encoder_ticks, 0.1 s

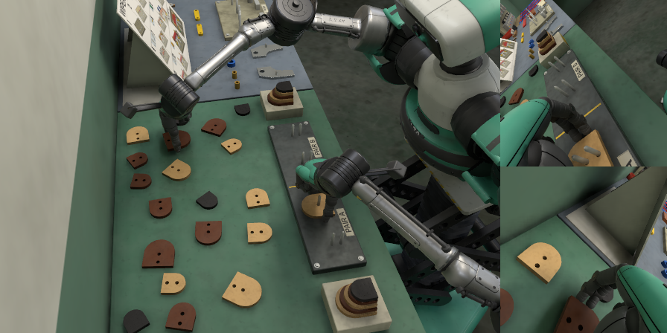R joints 124 14 -117 56 -95 103 -59, 672 -201 884, -1 -1 -100, 6 -100 1, 56, tips 15 8 125, 23 79 126, 6 79 125, -10 40 61, -21 39 56. L joints 97 62 -70 123 114 -70 -38, 413 92 892, 3 -2 -100, 12 99 -2, 57, tips 15 -7 124, 24 -79 125, 7 -79 126, -10 -41 60, -21 -40 55. Torso joints 130. Camera 711 658 1624, -18 -68 -71, -96 27 -1
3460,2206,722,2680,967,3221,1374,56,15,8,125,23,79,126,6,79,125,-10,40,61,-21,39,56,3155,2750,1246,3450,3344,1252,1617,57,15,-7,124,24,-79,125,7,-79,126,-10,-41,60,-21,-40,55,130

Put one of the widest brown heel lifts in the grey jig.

3492,2216,739,2715,999,3287,1439,41,15,14,125,23,76,125,6,76,125,-10,41,60,-21,40,54,3184,2744,1238,3437,3356,1247,1630,62,15,-5,124,24,-82,125,7,-82,126,-10,-41,60,-20,-40,55,130
